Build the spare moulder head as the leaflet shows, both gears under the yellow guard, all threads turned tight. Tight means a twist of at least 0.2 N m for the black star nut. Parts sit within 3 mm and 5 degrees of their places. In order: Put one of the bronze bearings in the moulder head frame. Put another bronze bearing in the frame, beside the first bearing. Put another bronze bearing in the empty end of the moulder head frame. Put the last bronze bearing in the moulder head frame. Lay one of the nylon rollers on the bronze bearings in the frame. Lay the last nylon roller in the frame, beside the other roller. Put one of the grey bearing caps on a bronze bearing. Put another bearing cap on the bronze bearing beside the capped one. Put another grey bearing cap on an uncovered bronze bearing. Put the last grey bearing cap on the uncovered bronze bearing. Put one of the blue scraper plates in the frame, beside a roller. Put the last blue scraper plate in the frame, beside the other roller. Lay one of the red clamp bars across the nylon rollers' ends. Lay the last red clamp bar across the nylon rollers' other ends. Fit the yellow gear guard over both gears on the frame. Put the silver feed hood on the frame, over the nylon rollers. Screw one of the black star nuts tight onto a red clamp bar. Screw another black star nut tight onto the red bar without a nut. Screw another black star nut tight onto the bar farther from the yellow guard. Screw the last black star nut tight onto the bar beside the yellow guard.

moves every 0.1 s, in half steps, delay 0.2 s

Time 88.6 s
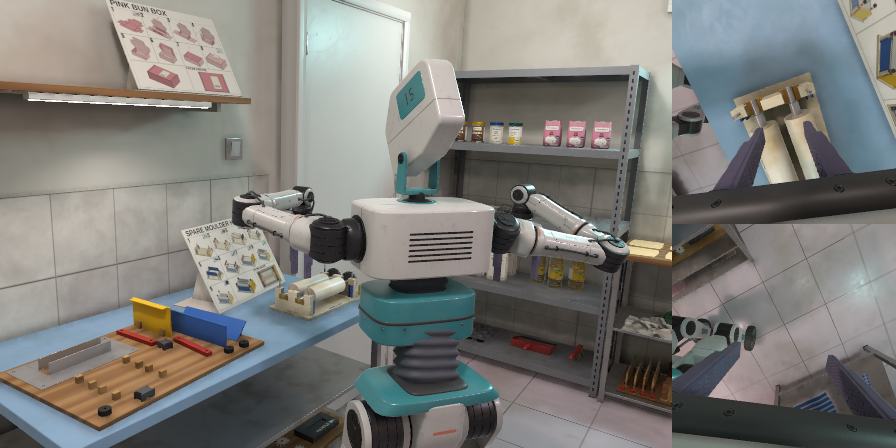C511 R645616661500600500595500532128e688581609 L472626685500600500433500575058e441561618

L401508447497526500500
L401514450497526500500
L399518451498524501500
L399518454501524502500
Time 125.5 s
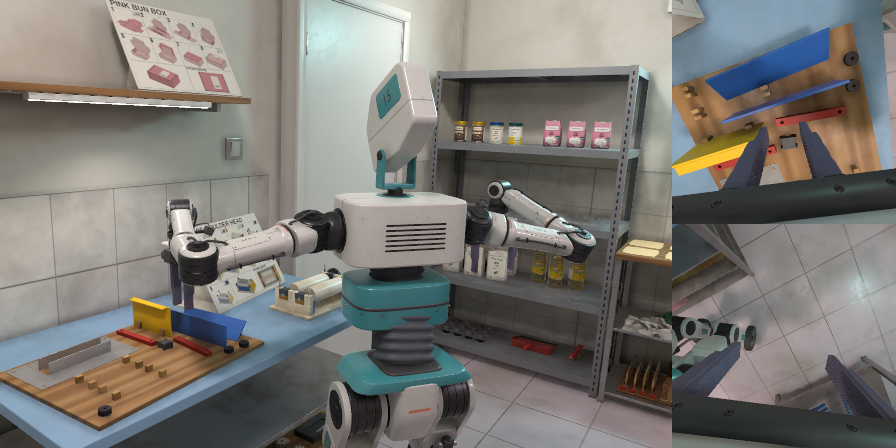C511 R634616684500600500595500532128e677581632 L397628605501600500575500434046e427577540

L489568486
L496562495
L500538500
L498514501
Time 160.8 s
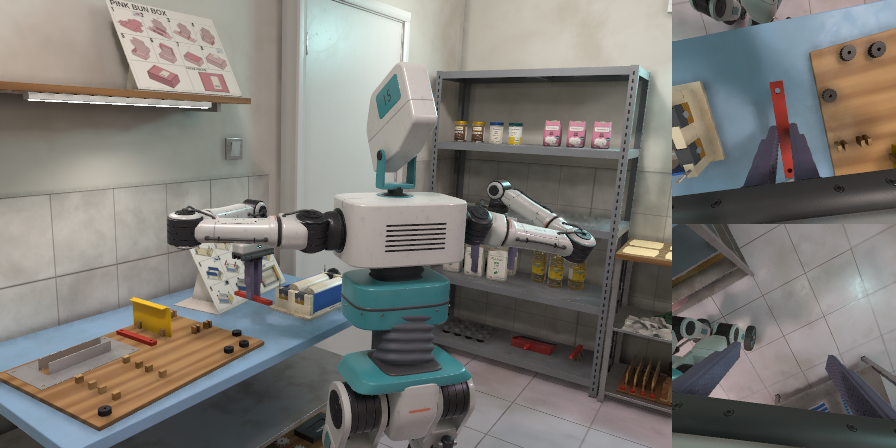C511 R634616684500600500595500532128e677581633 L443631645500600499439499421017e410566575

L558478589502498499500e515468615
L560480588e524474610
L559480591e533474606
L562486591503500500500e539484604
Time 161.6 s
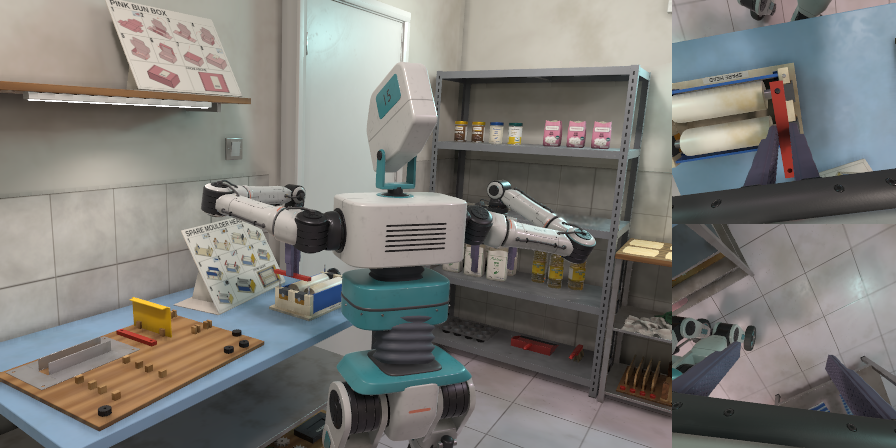C511 R634616684500600500595500532128e677581633 L469624684500600499440499420017e419554625

L566502586
L569502583
L572502584
L572502581
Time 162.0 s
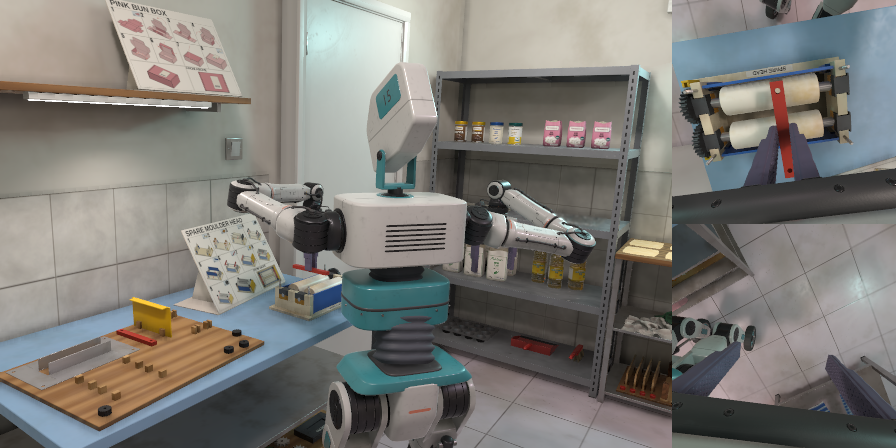C511 R634616684500600500595500532128e677581633 L484624703500600499441499419017e434554644

L572502578
L565502569
L553502555
L534500537503498500500
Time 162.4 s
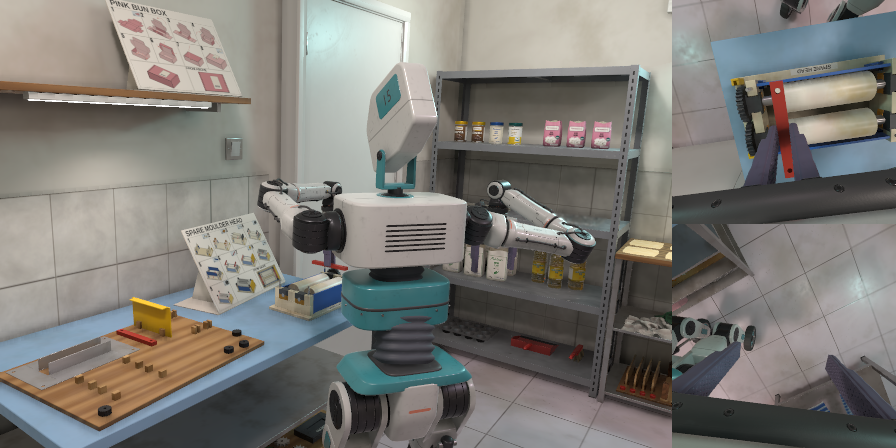C511 R634616684500600500595500532128e677581633 L500625720500600499441499419017e454556658

L512500516
L500500503
hold
hold
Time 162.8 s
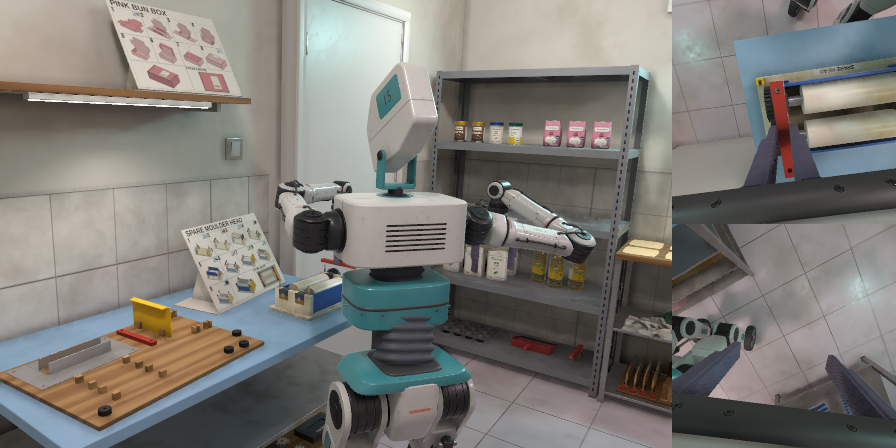C511 R634616684500600500595500532128e677581633 L506625727500600500442500419017e466557663

L500514500
L500528500501502502500
L500536500
L500534500
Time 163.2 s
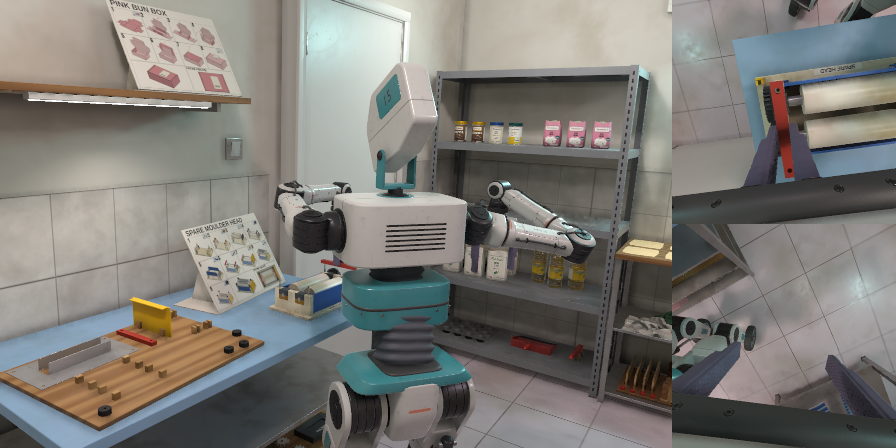C511 R634616684500600500595500532128e677581633 L506627727500600500441500419017e466558663

L500530500
L500522500
L500512500
hold
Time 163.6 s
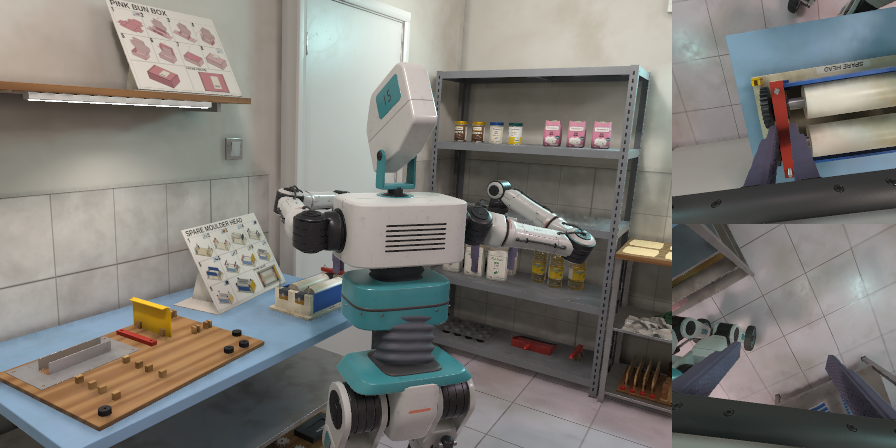C511 R634616684500600500595500532128e677581633 L506634727500600500441500419017e466561663

hold
L500504500500500500510
L500504500500500500509
hold
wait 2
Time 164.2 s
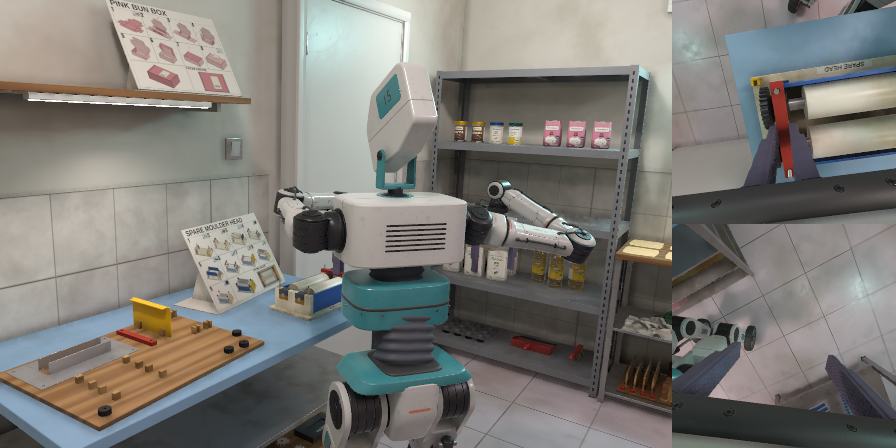C511 R634616684500600500595500532128e677581633 L506635727500600500441500419017e466562663

L501502502
L501506502
L501514502
L500502500
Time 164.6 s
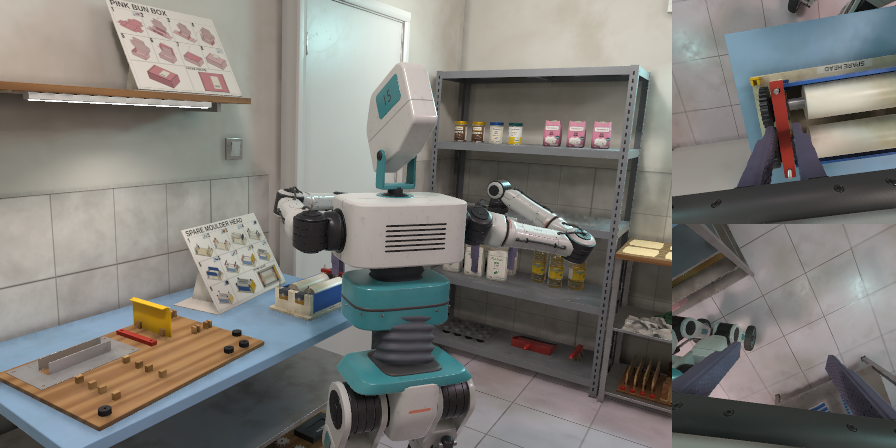C511 R634616684500600500595500532128e677581633 L506635727500600500441500419026e466562663

L499472498
L488446491
L470438478
L450456461500498500500
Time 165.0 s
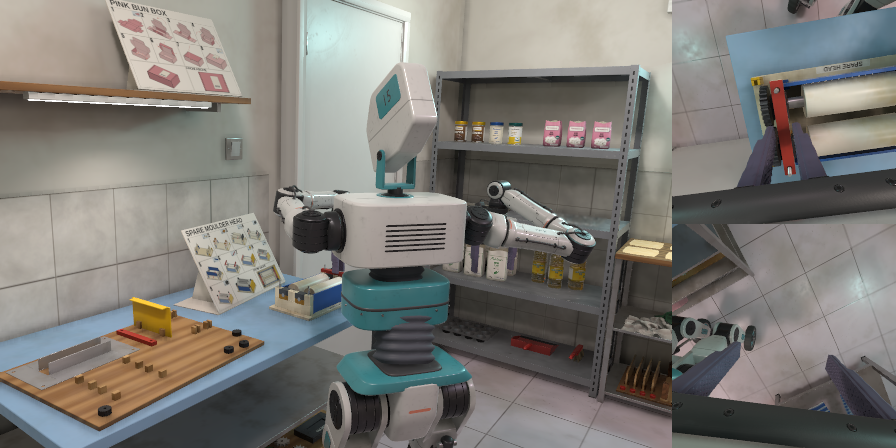C511 R634616685500600500595500532128e677581633 L506631727500600501441500419026e465561663

L431480447
L419494436
L412502431
L411504430498498501500
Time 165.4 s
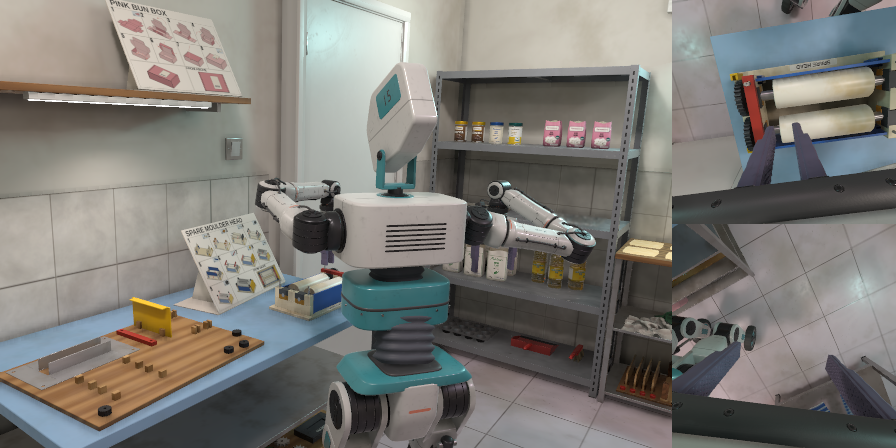C511 R634616684500600500595500532128e677581633 L494624717500600501441501419026e452555657

L411504430
L410502428497498500500e426494423
L411502427
L412502428
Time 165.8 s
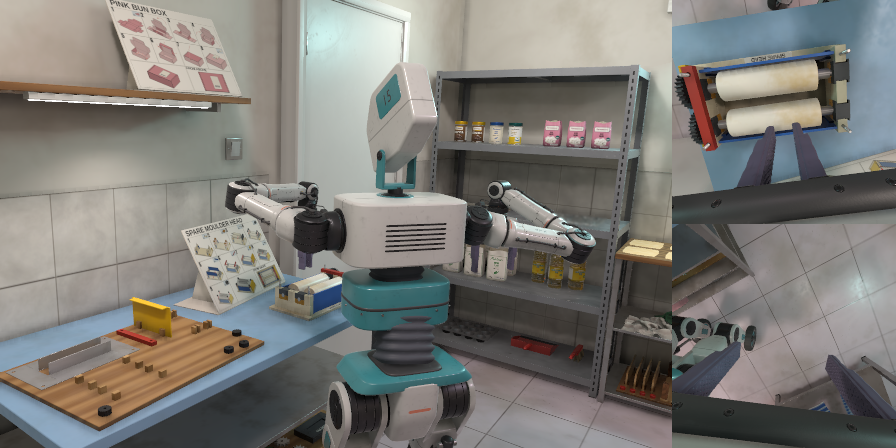C511 R634616684500600500595500532128e677581633 L472624700499600501442501418026e428554638

L412504428
L412504428498498501500
L412504428
L412502428497498500500
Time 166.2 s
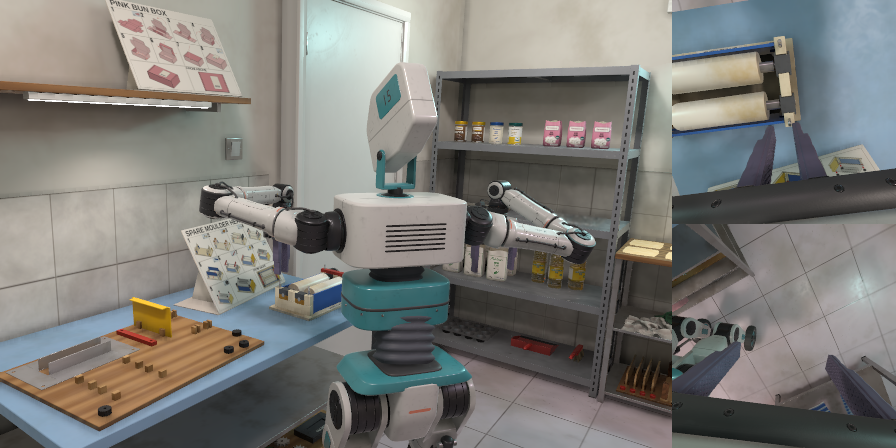C511 R634616684500600500595500532128e677581633 L456625686500600501443501418026e418555624

L414502427497498500500
L414502427498498501500
L414502427
L414502427500498500500
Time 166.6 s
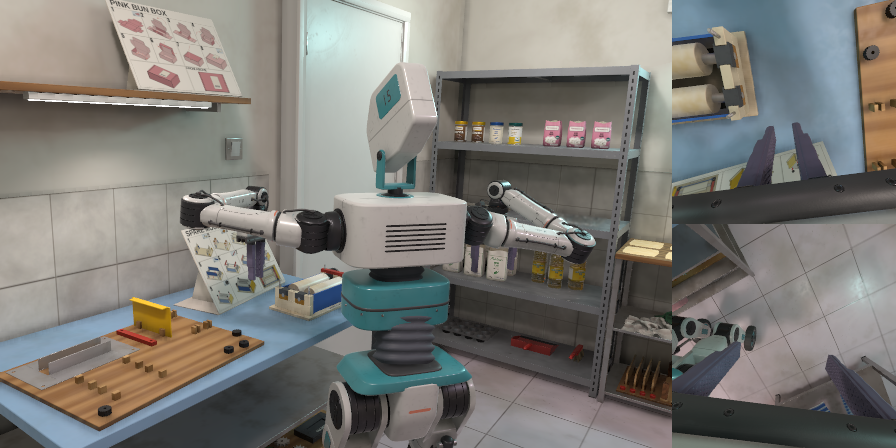C511 R634616684500600500595500532128e677581633 L437625670500600500444500417026e411559603

L413504426
L413504426498498501500
L414502427498498501500
L415502429498498501500
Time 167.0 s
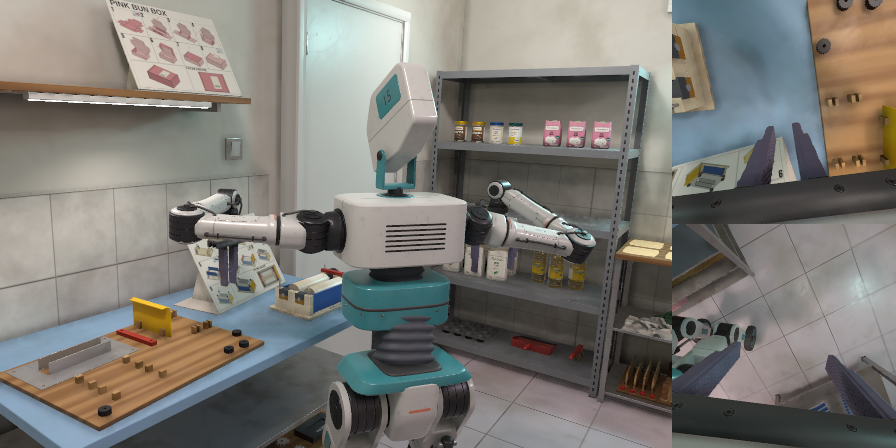C511 R634616684500600500595500532128e677581633 L418626654500600501445501416026e409564582

L414502427498498501500
L413502426498498501500
L416504426
Re500502500 L416504426498498501500e515516461
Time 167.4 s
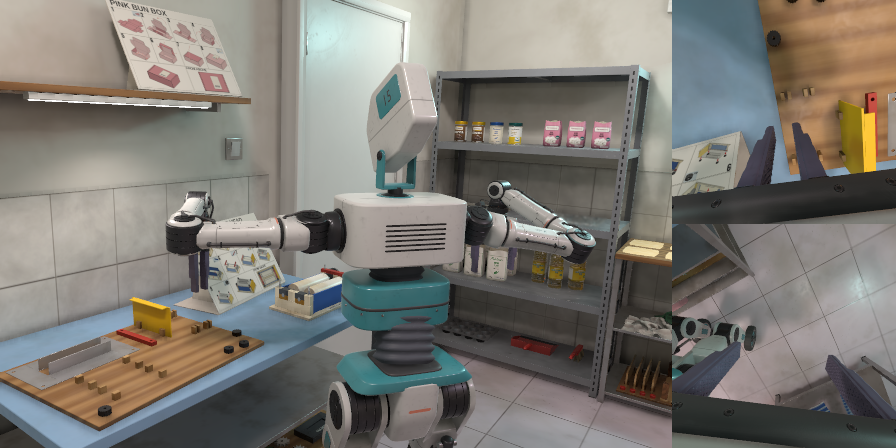C511 R634616684500600500595500532128e677581633 L399626639500600500446501416026e412568566

L416502426e514516469
L414502427500498500500e512512476
L416504426
L425508432
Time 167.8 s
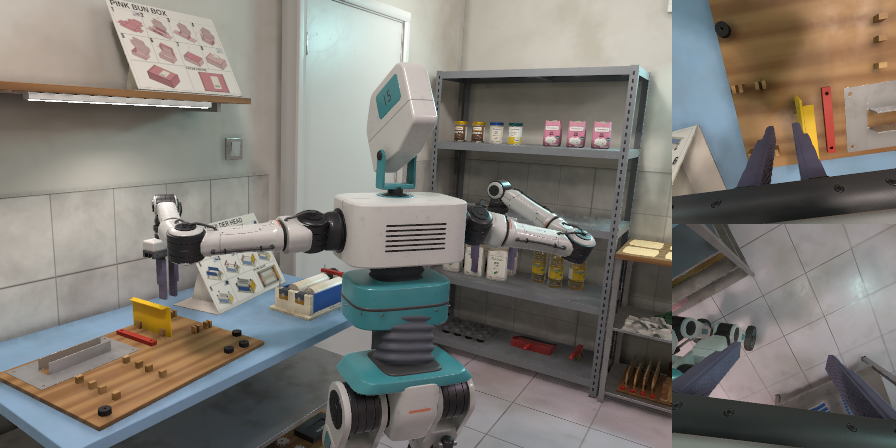C511 R634616684500600500595500532128e677581633 L381627622500600500447501415026e415571558

L440514445
L459534466500498503500
L479560486
L495572496
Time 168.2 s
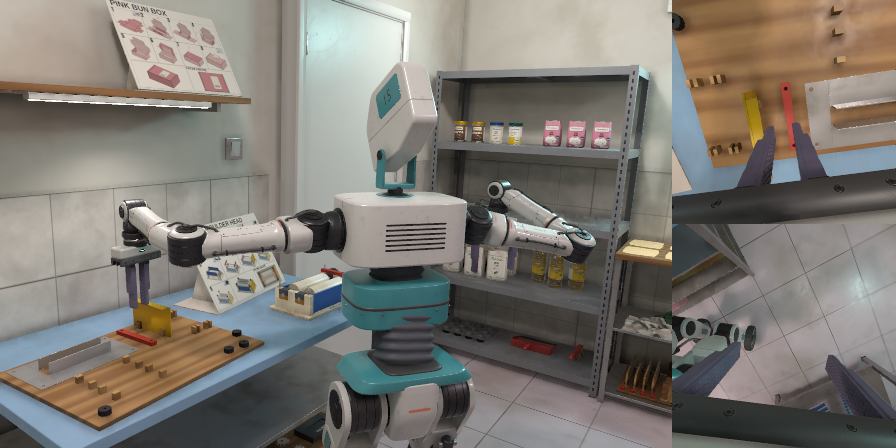C511 R634616684500600500595500532128e677581632 L366629609501600501448501415026e417571555

L500570500
L500550500
L500522500
hold
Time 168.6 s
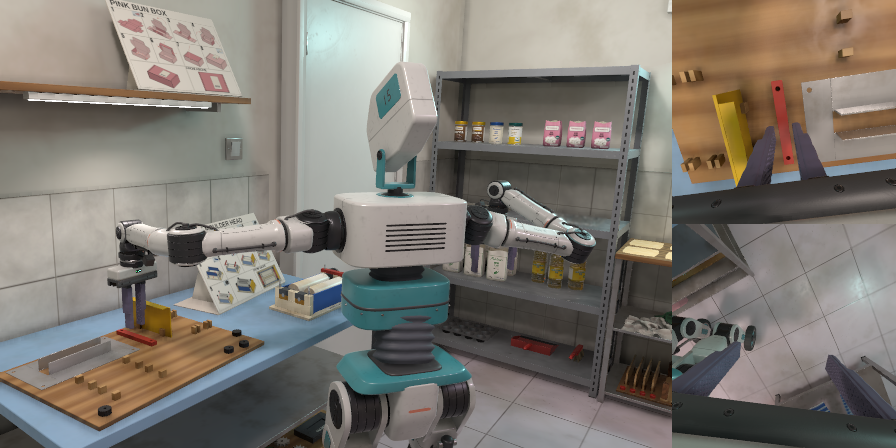C511 R634616684500600500595500532128e677581633 L364645608500600500449500414026e417571555

hold
hold
L501512502
L501522502e500506503
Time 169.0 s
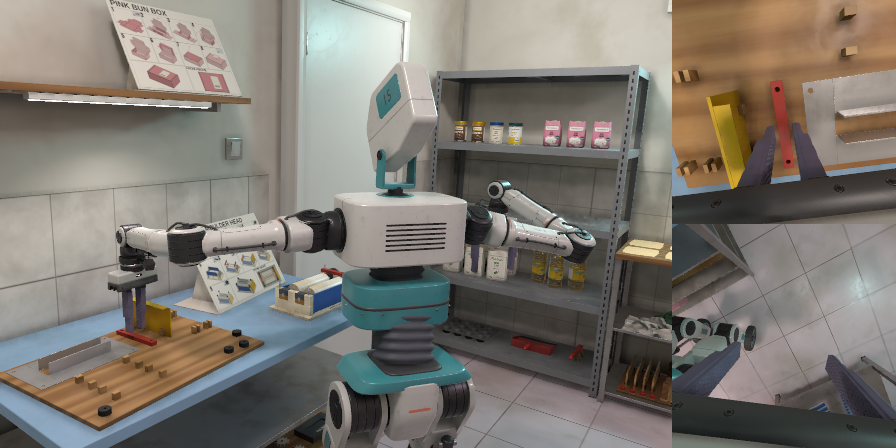C511 R634616684500600500595500532128e677581633 L364645608500600500449500414026e417571554

L501530502e498506504
L500530500500502500500e498502504
L502518499
L500506500
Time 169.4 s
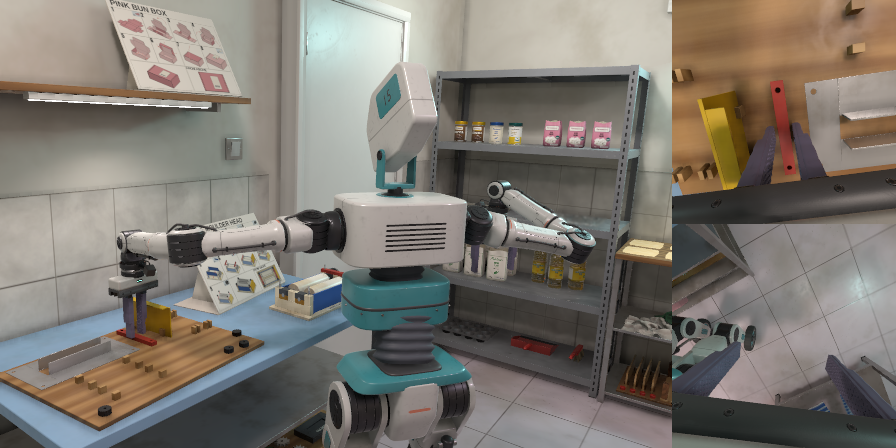C511 R634616684500600500595500532128e677581633 L365651608500600500448500414026e417572555

hold
L500500500
L500500500500500500474
hold
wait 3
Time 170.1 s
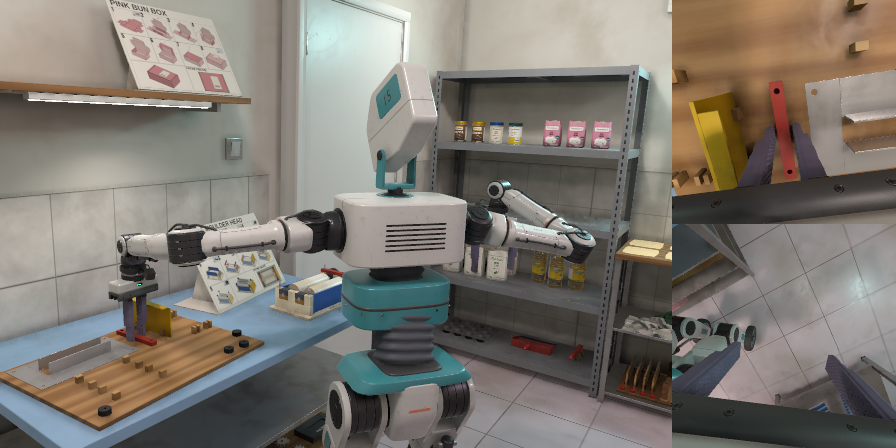C511 R634616684500600500595500532128e677581633 L364652608500600500448500415026e417572555

hold
L500494500
L500472500
L500450500
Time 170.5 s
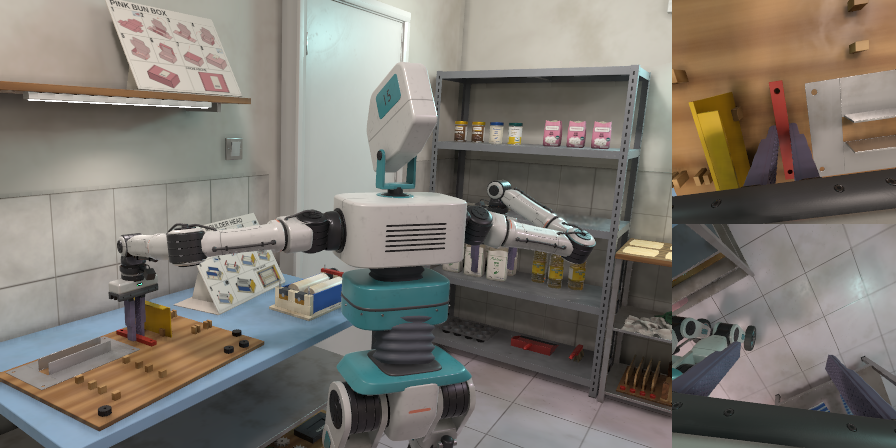C511 R634616684500600500595500532128e677581633 L364652608500600500448500415017e417572555

L500436500
L501432502
L505430504
L513432507
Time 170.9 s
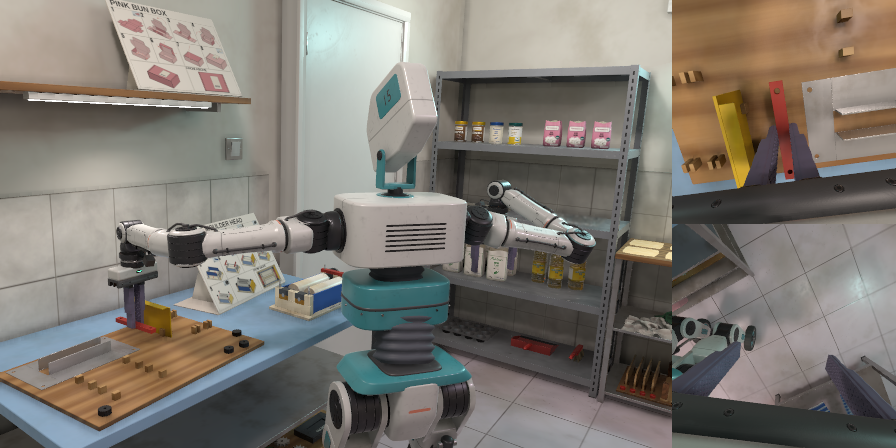C511 R634616684500600500595500532128e677581633 L364641608500600500448500415017e417571554

L531444521
L552460535e500506503
L574478547e500506500
L587492554500502500500e500502500
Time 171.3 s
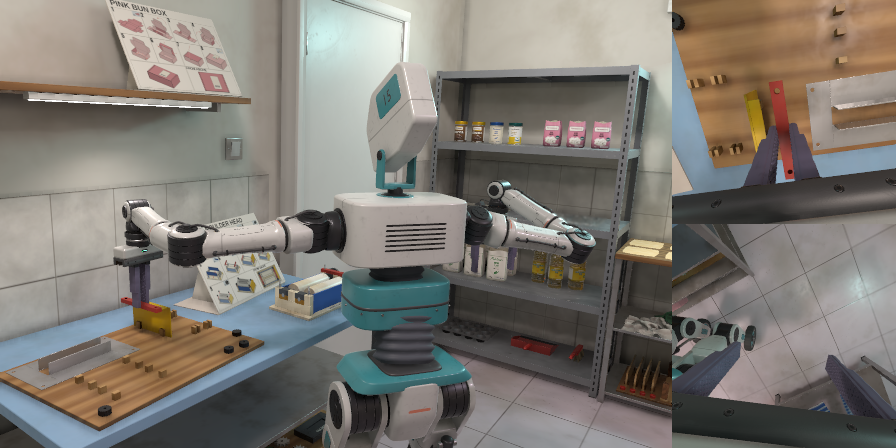C511 R634616684500600500595500532128e677581633 L369628611500600500448500415017e417571554

L597500557e498498504
L599502557500502497500e494496512
L598502556500502497500e490494520
L599500557500502497500e488492527
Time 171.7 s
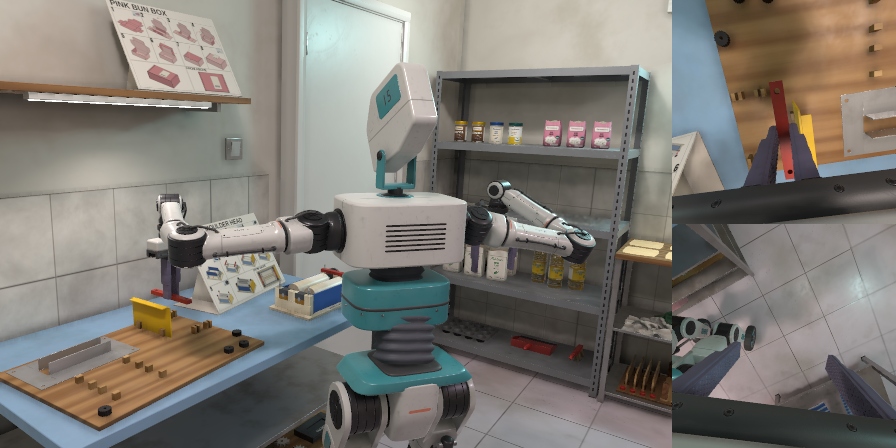C511 R634616684500600500595500532128e677582633 L388626623499600500447499415017e417572554

L599498557500502497500
L599498557502502499500
L598500556502502499500
L598500559500504497500
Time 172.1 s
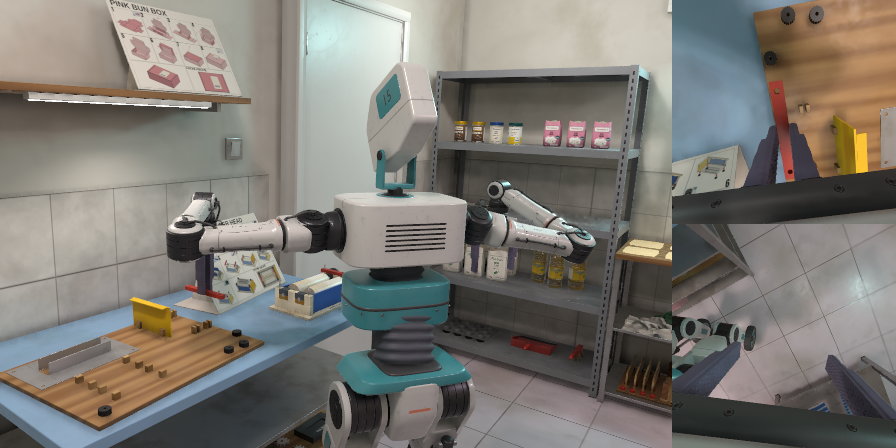C511 R634616684500600500595500532128e677581633 L410626635499600500446499416017e414570560

L596500560
L595500561
L591498563502502499500e492472594
L591498566e498470602
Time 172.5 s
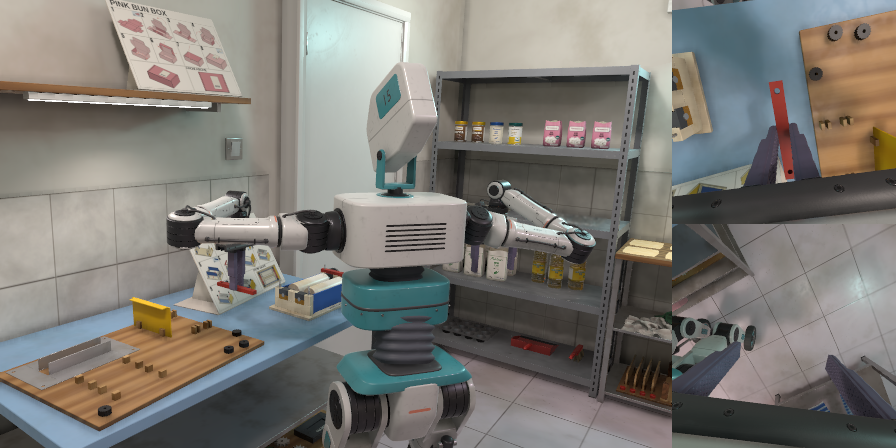C511 R634616684500600500595500532128e677581633 L431626648500600499444499417017e410565574

L589498567502502499500e506470606
L589500567
L588500569502504499500
L585500566
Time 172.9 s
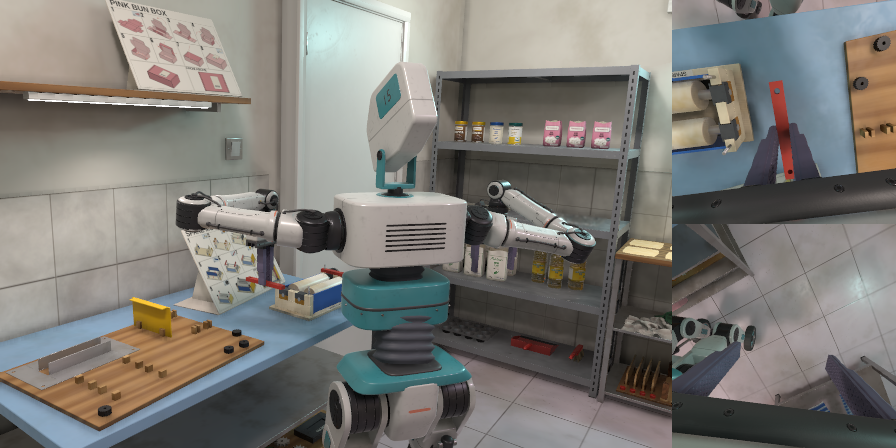C511 R634616684500600500595500532128e677581633 L450626662500600500443499418017e410559596

L573498555
L553498540502502499500
L529500521
hold
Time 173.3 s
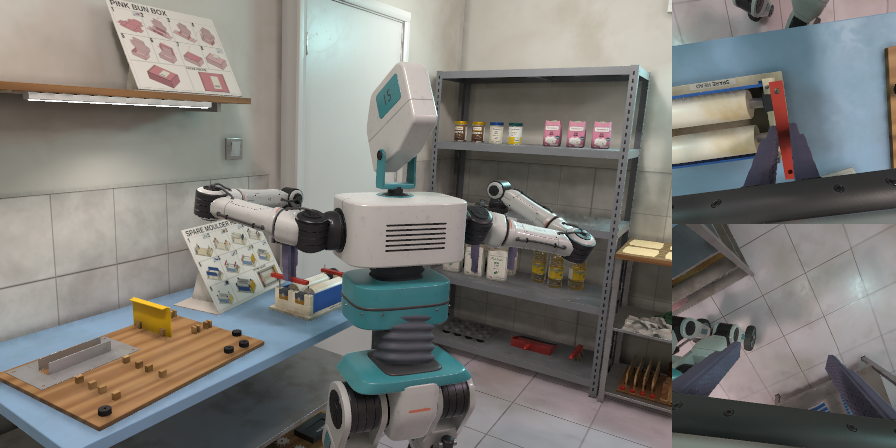C511 R634616684500600500595500532128e677581633 L468626675500600500442500419017e416556619

hold
hold
L498512501501500502500e500498500
L498524501e502500503
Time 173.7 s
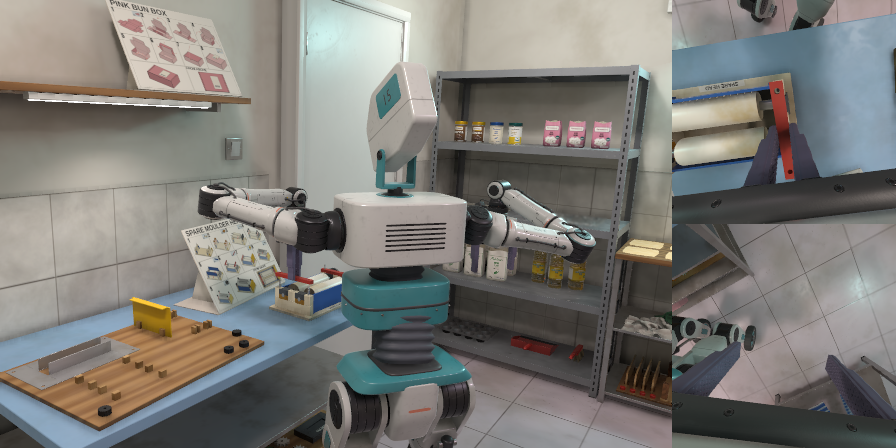C511 R634616684500600500595500532128e677581633 L470626677500600500441500419017e417556622

L500532500501502502500
L500534500
L499530498
L500524500
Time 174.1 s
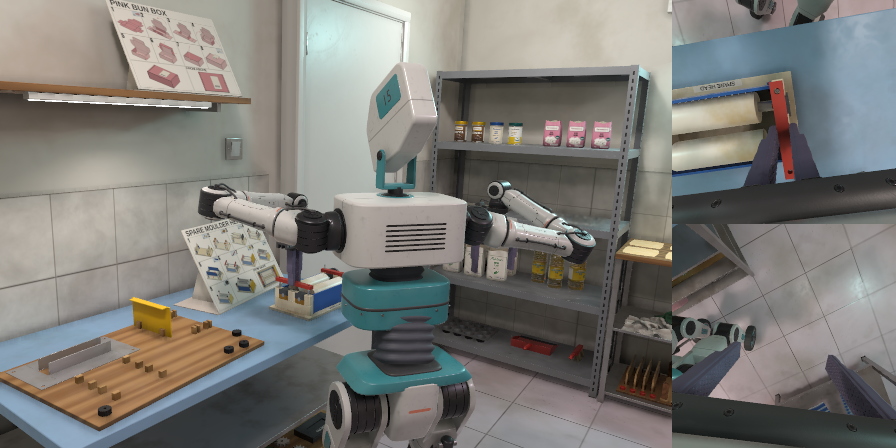C511 R634616684500600500595500532128e677581633 L470632677499600501440500420017e418557623

L500514500
hold
hold
L500502500498500501512
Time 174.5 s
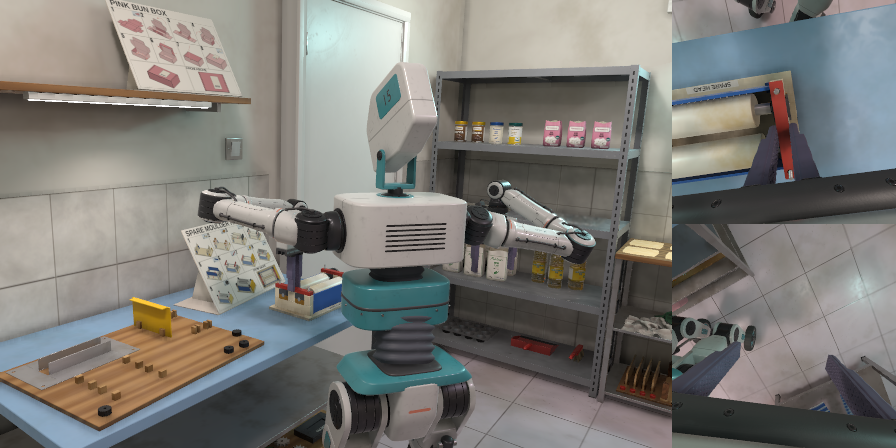C511 R634616684500600500595500532128e677581633 L470635677499600501440500420017e417559623

hold
L500502500501500502500
hold
hold
hold
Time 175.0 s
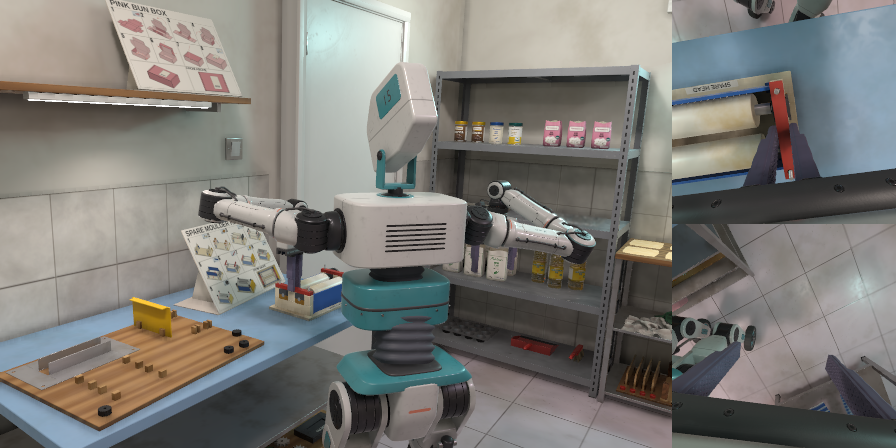C511 R634616684500600500595500532128e677581633 L470635677499600501440500420027e418559624

L500498500
L500496500
L497480500
L492452496
L477442490500498500500
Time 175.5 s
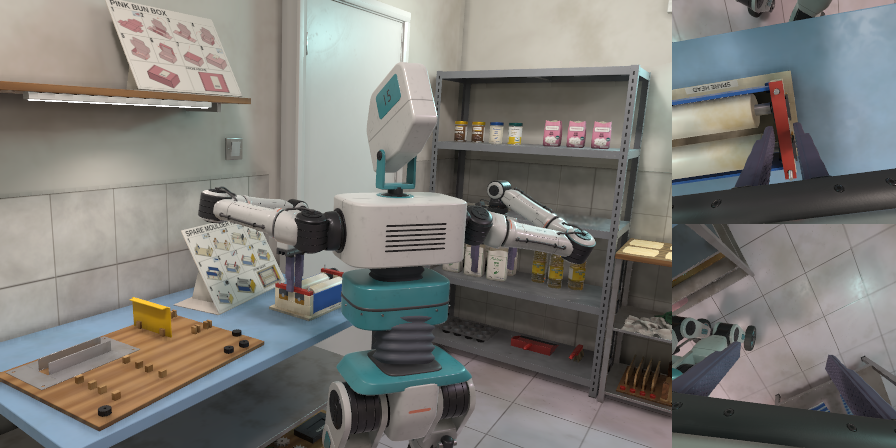C511 R634616684500600500595500532128e677581633 L470635677499600501440500420029e418558624

L454450480
L430470468499498498500
L413488458499498498500
L402502451
